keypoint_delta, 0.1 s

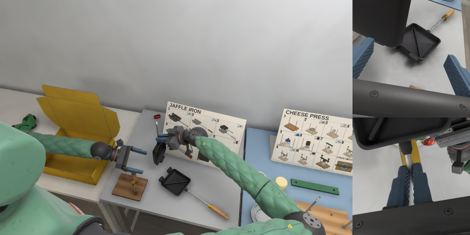R -87 894 728, -84 43 33, -36 0 -93, 8. L -172 998 663, 93 35 -7, -8 1 -100, 100. Base. Camera 1136, 0 72 70, 100 1 0

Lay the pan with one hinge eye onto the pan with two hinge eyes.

R510494451514500519514499536 L507503505501499500501499500 B500500500
